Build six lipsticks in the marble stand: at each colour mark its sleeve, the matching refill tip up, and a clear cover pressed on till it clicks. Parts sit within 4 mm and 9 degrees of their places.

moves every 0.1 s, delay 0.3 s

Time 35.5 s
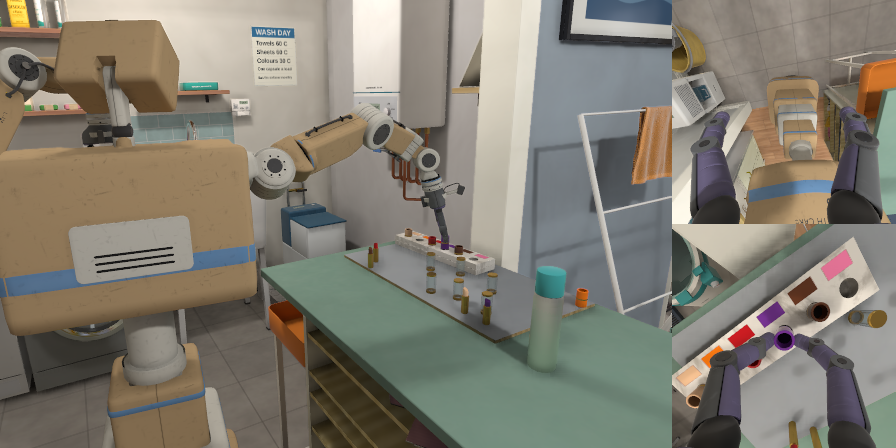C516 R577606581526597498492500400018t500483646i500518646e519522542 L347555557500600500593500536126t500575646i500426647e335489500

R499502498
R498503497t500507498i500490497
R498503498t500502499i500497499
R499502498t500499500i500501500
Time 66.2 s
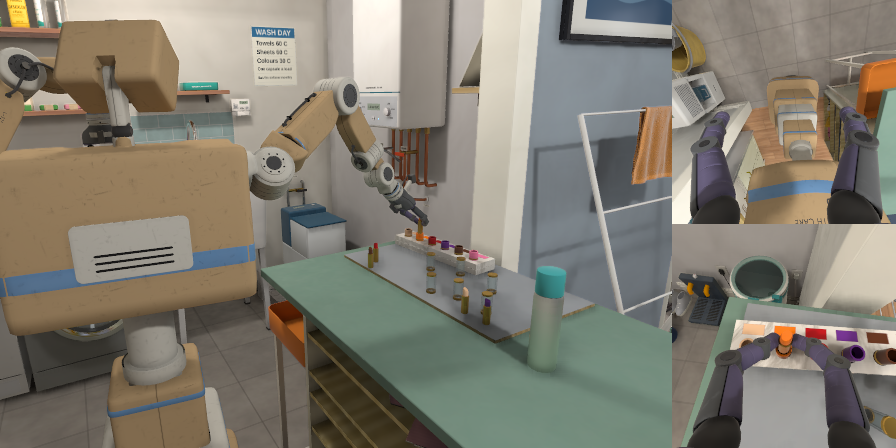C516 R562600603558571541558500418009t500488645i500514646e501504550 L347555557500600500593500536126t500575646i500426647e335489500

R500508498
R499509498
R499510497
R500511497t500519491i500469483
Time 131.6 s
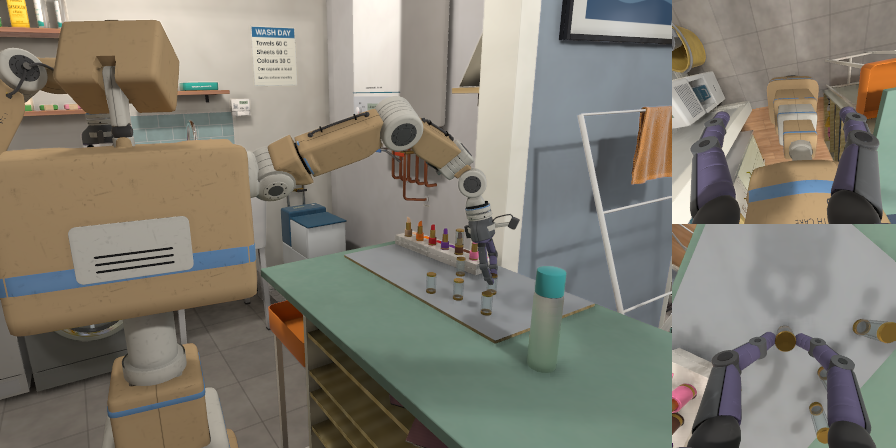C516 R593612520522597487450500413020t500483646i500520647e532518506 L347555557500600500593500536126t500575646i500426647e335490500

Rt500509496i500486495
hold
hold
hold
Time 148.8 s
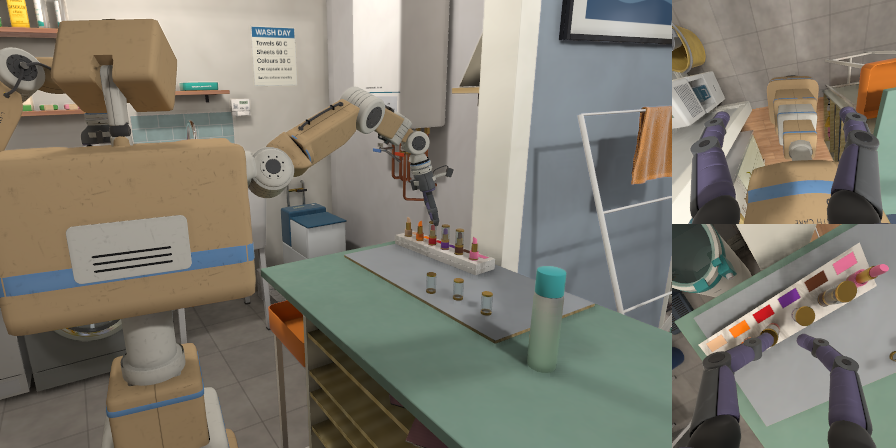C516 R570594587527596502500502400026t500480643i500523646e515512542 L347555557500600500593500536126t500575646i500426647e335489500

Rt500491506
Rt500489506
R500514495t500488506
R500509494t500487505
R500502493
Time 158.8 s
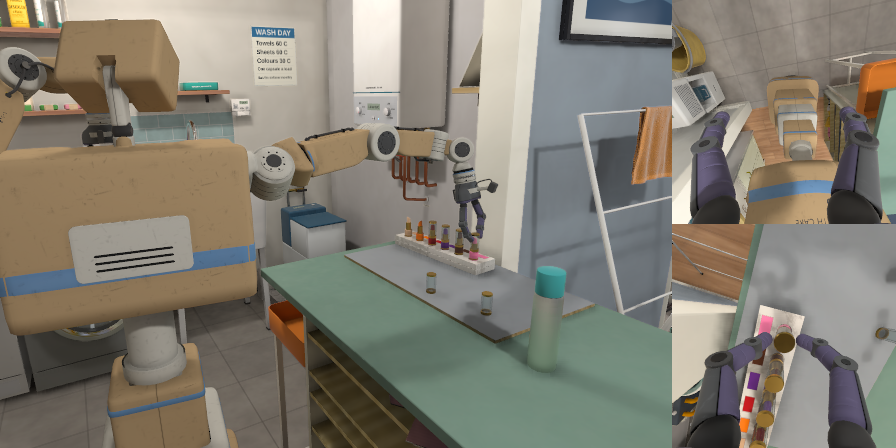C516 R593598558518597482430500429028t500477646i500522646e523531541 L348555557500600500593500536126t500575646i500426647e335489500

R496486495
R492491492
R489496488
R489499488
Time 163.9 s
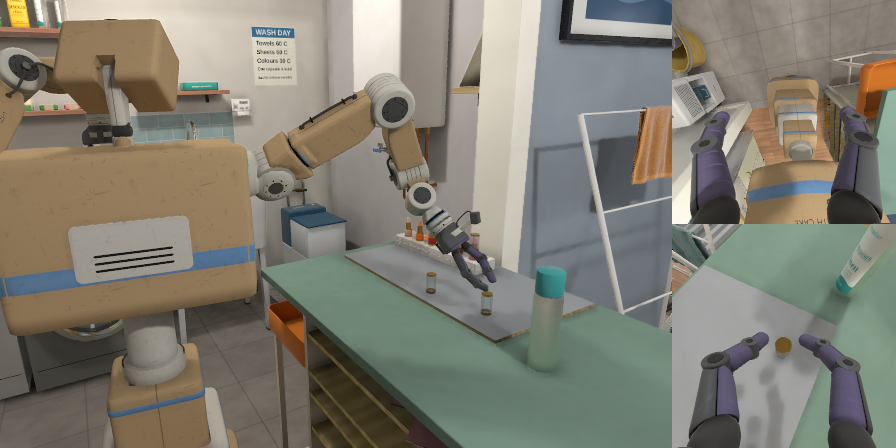C516 R581604493558571459443500418035t500474646i500525647e527507502 L347555557500600500593500536126t500575646i500426647e335489500

R499509498
R499504499t500505500i500495500
Rt500505500i500495500
Rt500505500i500495500
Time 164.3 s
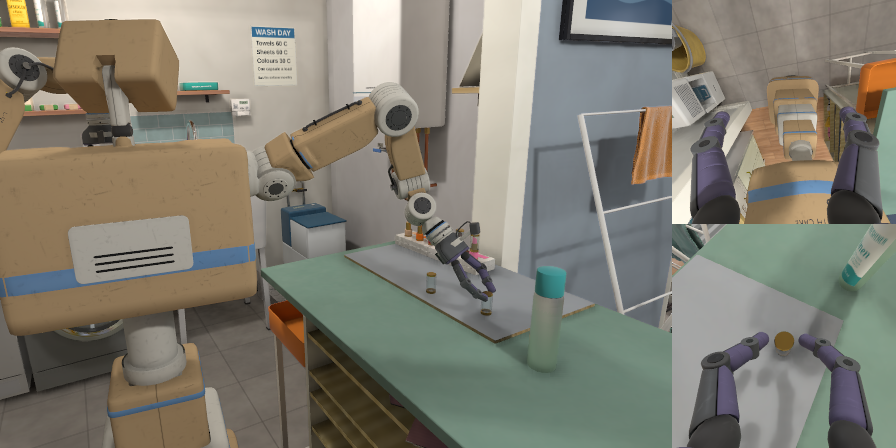C516 R581612493558571459443500418030t500476646i500523647e529511504 L348555557500600500593500536126t500575646i500426647e335489500

Rt500505500i500495500
Rt500502499i500496498
Rt500504498i500491497
Rt500508497i500487495
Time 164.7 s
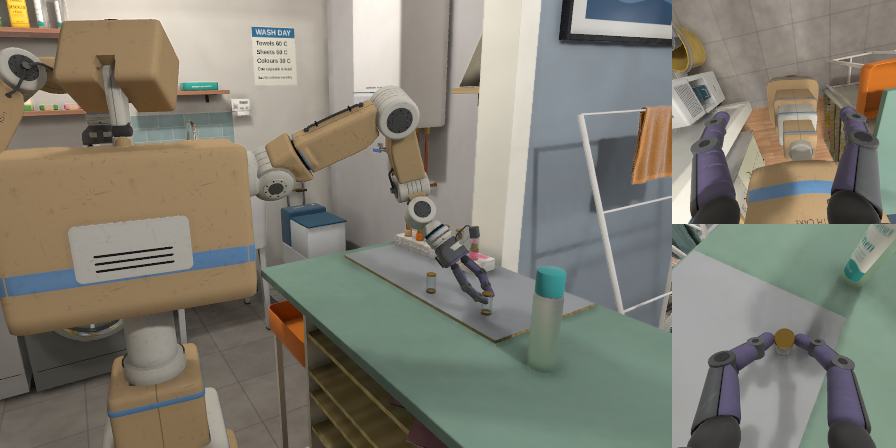C516 R581612493558571459443500418021t500482646i500519647e530512504 L347555557500600500593500536126t500575646i500426647e335489500

Rt500509497
Rt500509497i500487496
R499499499500499500500
R498498505500498500500t500509497
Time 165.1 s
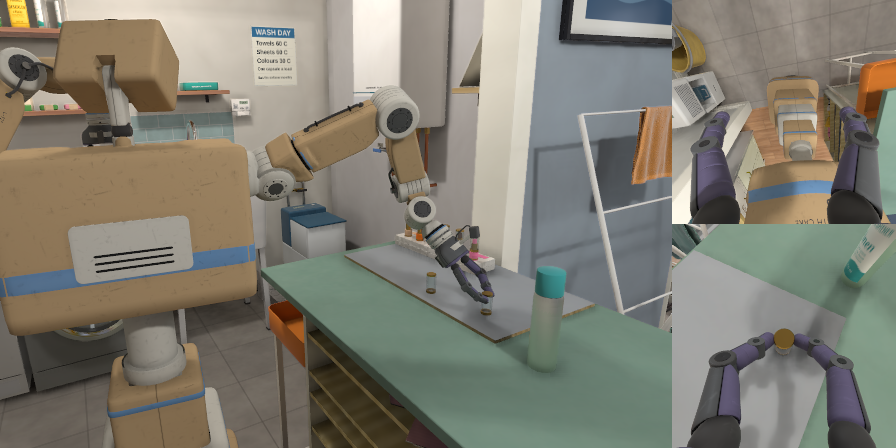C516 R581612493558571459443500418019t500482646i500517646e530512504 L347555557500600500593500536126t500575646i500426647e335489500

R496496512500497500500i500487495
R492493524500494500500e500501504
R490491536500490500500
R488488542500489500500
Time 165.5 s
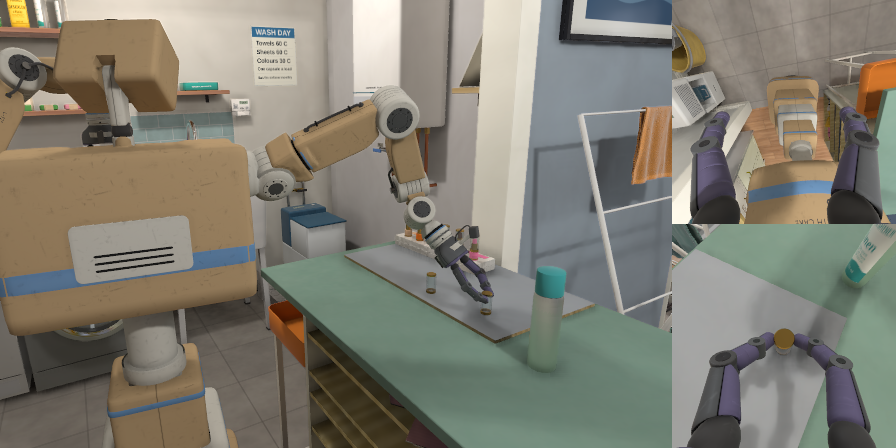C516 R581612495559571461444500417018t500482646i500517647e529511505 L347555557500600500593500536126t500575646i500426647e335489500

R488485545500488500500
R488483546501488500500
R488481546501488499500
R487479546500488499500e490490521
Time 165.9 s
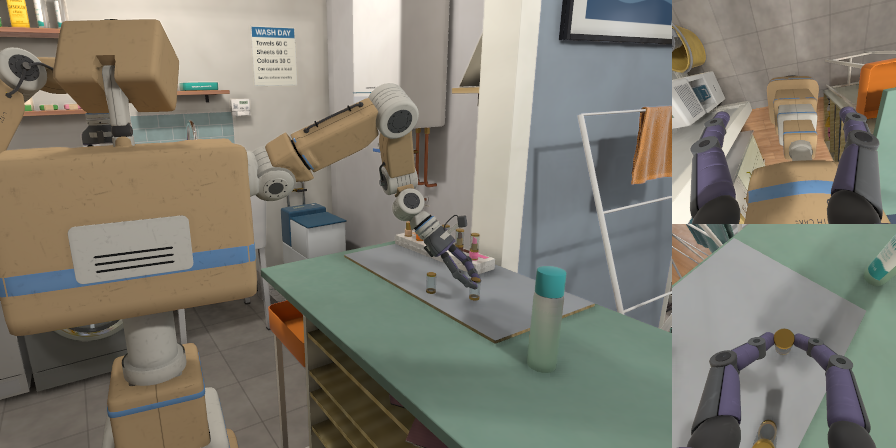C516 R577608511563571469457499410018t500482646i500517647e529510509 L347555557500600500593500536126t500575646i500426647e335489500

R487479547500488500500e487487524
R487480548500487500500e486487522
R488479547501487500500e487489519
R488479546501488500500e489492517
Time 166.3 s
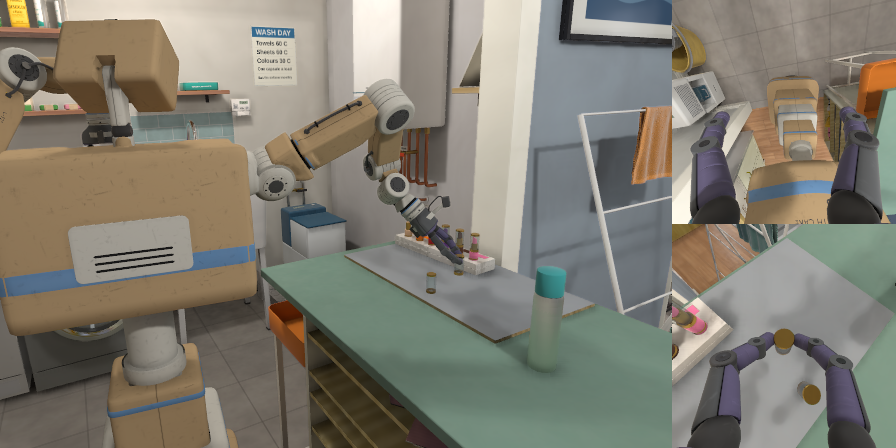C516 R572600533568571481474500403018t500482646i500517647e525506516 L348555557500600500593500536126t500575646i500426647e335490500

R488480546501488500500e486491519
R487482547500487500500e486493519
R487484546500487500500e489498517
R488487546501488500500
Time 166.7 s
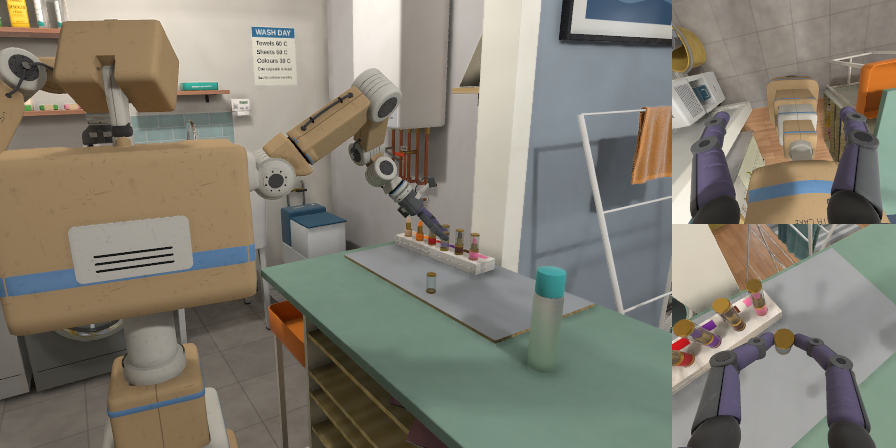C516 R568592554570571494492500400018t500482646i500517647e519501524 L347555557500600500593500536126t500575646i500426647e335489500

R488489547501487500500
R488492547501487500500
R488495546501488500500
R488498545501488500500e495512520
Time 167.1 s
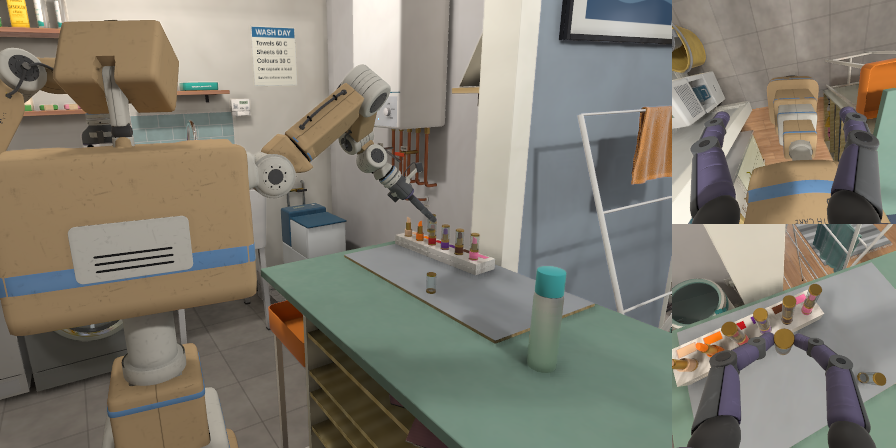C516 R563586576570571507510500401018t500482646i500517647e515501531 L347555557500600500593500536126t500575646i500426647e335490500

R488500545501487500500
R489502543501488500500
R490503539501489500500
R492501528501492500500
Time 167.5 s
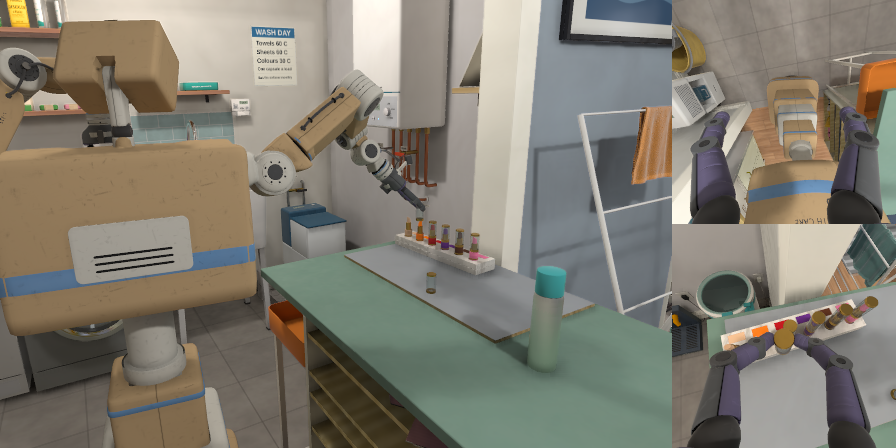C516 R558585597568571519528500404018t500482646i500517647e512505540 L347555557500600500593500536126t500575646i500426647e335489500

R495500517501494500500
R498499507
R499498500
hold
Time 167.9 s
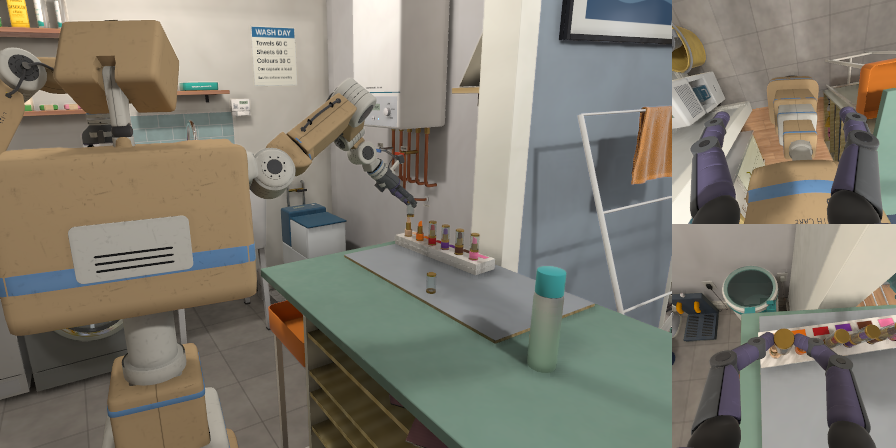C516 R555587613564571529541500409018t500482646i500517647e509508546 L347555557500600500593500536126t500575646i500426647e335489500

hold
hold
hold
hold
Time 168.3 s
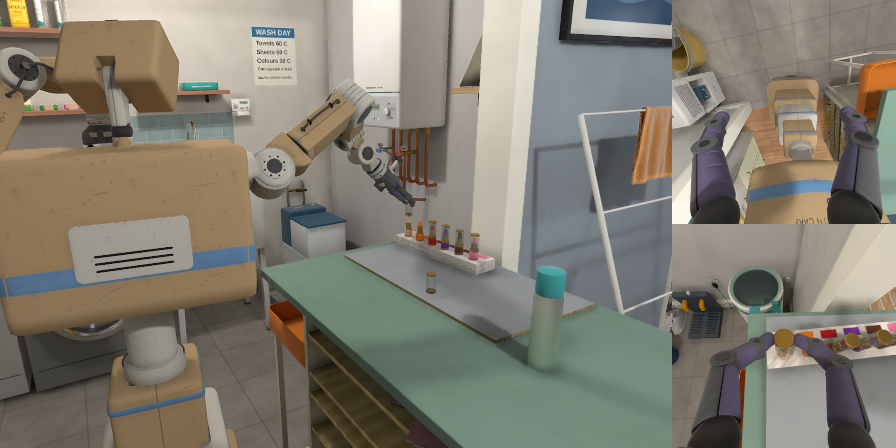C516 R554587614564571530543500410018t500482646i500517647e509508546 L347555557500600500593500536126t500575646i500426647e335489500

R499497497
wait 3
R500501499
R500505499
R500510498
R499513498
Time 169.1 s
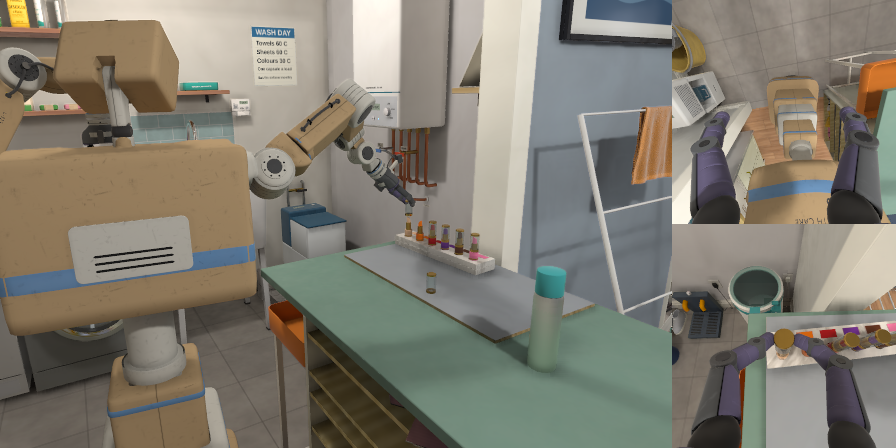C516 R554587614564571530543500410018t500482646i500517646e509508546 L347555557500600500593500536126t500575646i500426647e335489500

R499513498
R500511498
R500510498
R499509498500500500500t500507498i500491497
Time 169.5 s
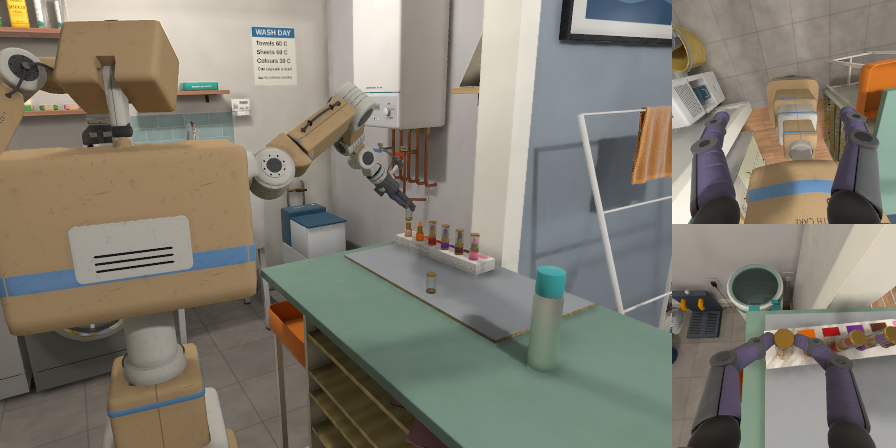C516 R555592614564571530543500410018t500482646i500517647e509511548 L348555557500600500593500536126t500575646i500426647e335489500

R499506498t500502499i500497499
R499503498t500499500i500501500
Rt500497500i500503500
Rt500495500i500505500
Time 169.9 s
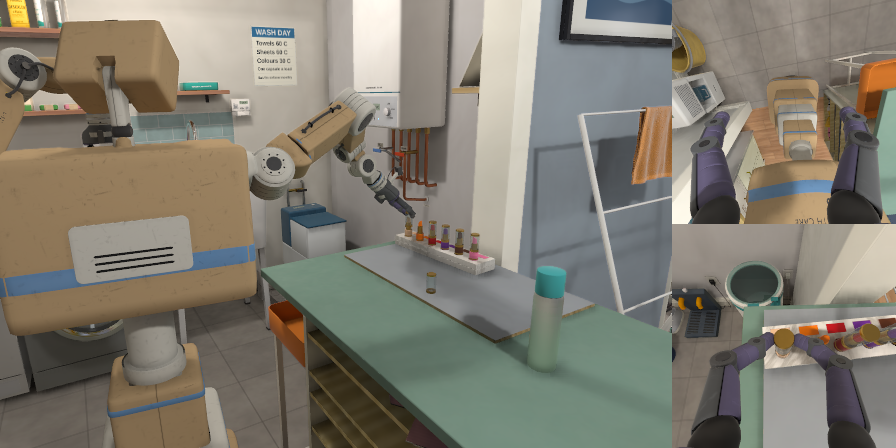C516 R555597614564571530543500410019t500482646i500517647e509513549 L348555557500600500593500536126t500575646i500426647e335489500

hold
R500498499
hold
hold
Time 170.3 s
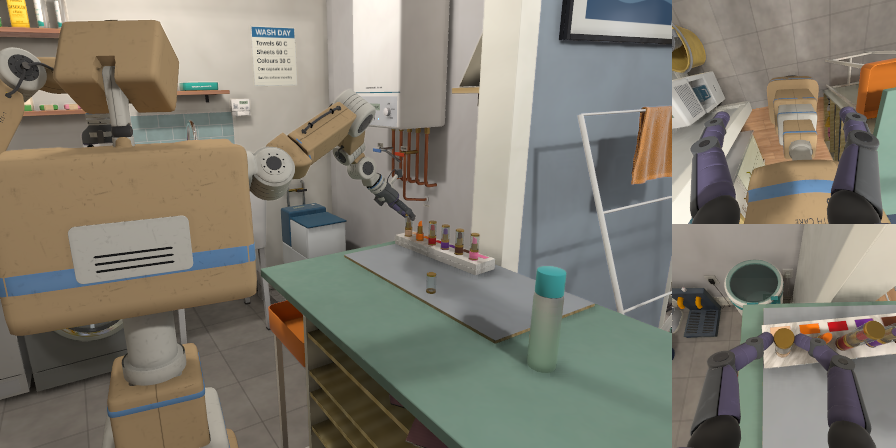C516 R554598614564571530543500410027t500478646i500521647e509514549 L347555557500600500593500536126t500575646i500426647e335489500

R499492498
R499486498
R500484497
R501486495
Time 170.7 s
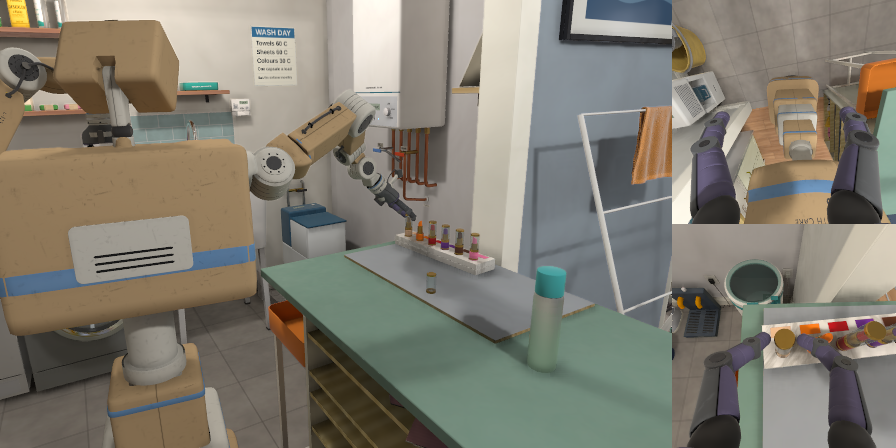C516 R555598614564571530543500410030t500476646i500523647e509513549 L348555557500600500593500536126t500575646i500426647e335489500

R502491490
R503495486
R503498485
R503500488
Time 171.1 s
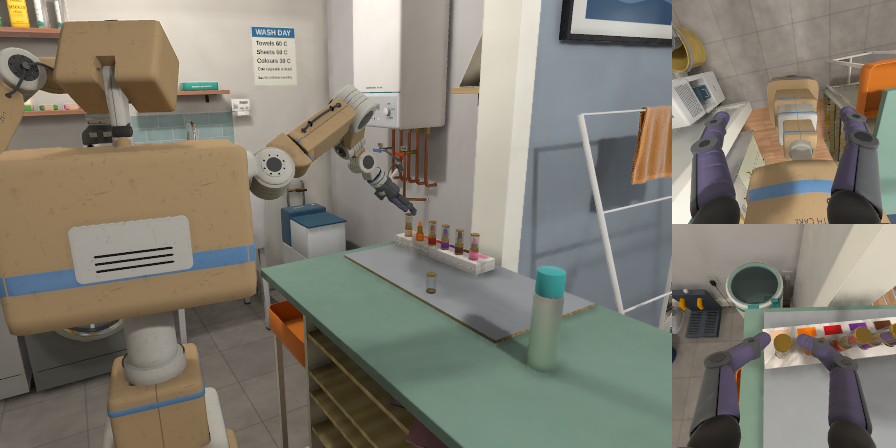C516 R555592613564571530543500410030t500476646i500523647e510510546 L347555557500600500593500536126t500575646i500426647e335489500

R501504493
R500506498
R499508499
R500511499
